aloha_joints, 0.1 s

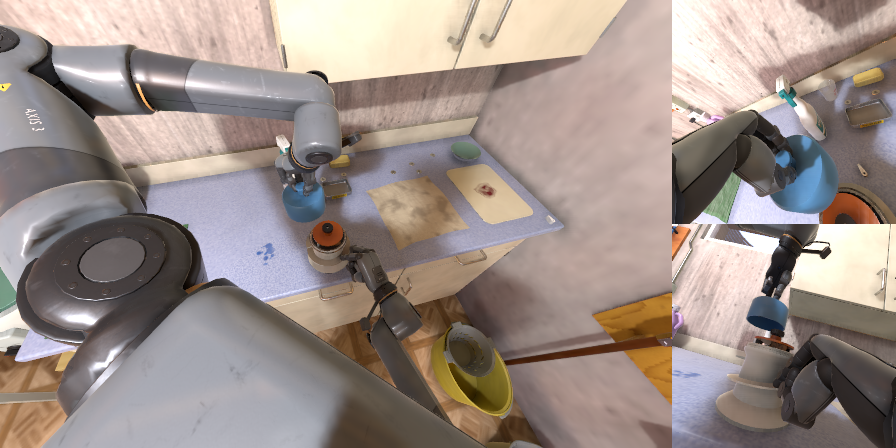R joints -3 15 -55 91 -20 15 46, 392 165 62, 21 81 -55, 53 38 76, 0, tips 24 44 81, 23 47 124, 6 44 75, -13 40 67. L joints 80 95 -79 128 -111 99 -58, 420 313 250, -1 -1 -100, -31 -95 1, 14, tips 16 -30 123, 25 -61 124, 6 -60 124, -13 -42 57. Torso joints 784. Base. Head 30 54. Camera 112 36 650, 51 29 -81, 50 -87 0
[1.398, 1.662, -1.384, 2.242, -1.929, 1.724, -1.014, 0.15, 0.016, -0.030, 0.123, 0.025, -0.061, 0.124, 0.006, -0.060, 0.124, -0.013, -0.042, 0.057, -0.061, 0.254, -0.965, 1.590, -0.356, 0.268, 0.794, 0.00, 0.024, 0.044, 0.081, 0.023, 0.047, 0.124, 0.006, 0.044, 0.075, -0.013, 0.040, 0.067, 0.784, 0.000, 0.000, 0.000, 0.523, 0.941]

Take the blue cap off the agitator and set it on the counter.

[1.307, 1.779, -1.417, 2.208, -2.026, 1.539, -1.162, 0.00, 0.020, -0.057, 0.113, 0.024, -0.045, 0.118, 0.006, -0.047, 0.118, -0.013, -0.041, 0.057, -0.058, 0.254, -0.966, 1.574, -0.356, 0.261, 0.792, 0.00, 0.024, 0.044, 0.080, 0.023, 0.030, 0.115, 0.006, 0.043, 0.075, -0.013, 0.040, 0.067, 0.782, 0.000, 0.000, 0.000, 0.523, 0.941]
